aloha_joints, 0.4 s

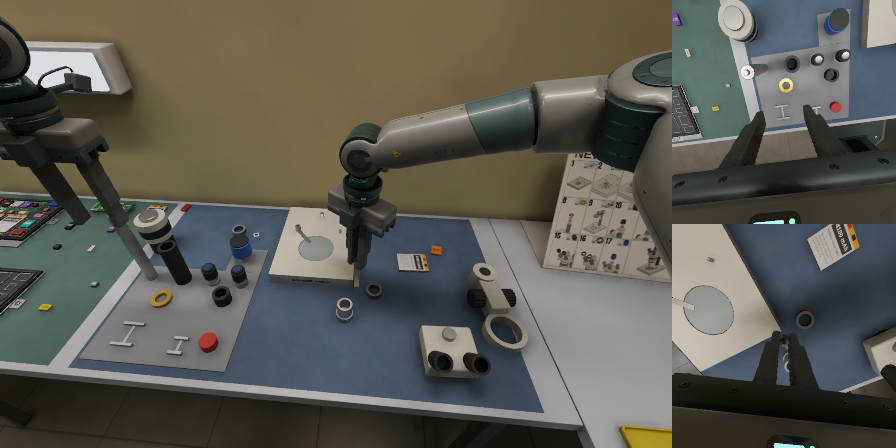R joints 105 13 -112 96 -75 70 -66, 579 2 95, -2 0 -100, -59 -81 1, 14. L joints 100 71 -77 111 101 -109 42, 495 448 253, 0 0 -100, 0 -100 0, 60. Torso joints 600. Base. Camera 140 10 579, 75 7 -66, 9 -100 0
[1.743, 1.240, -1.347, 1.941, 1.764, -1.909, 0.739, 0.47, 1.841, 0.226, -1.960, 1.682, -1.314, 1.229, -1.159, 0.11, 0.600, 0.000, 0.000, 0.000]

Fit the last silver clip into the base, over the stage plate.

[1.743, 1.240, -1.347, 1.942, 1.765, -1.908, 0.740, 0.47, 1.757, 0.027, -1.975, 1.112, -1.217, 1.301, -0.938, 0.00, 0.600, 0.000, 0.000, 0.000]
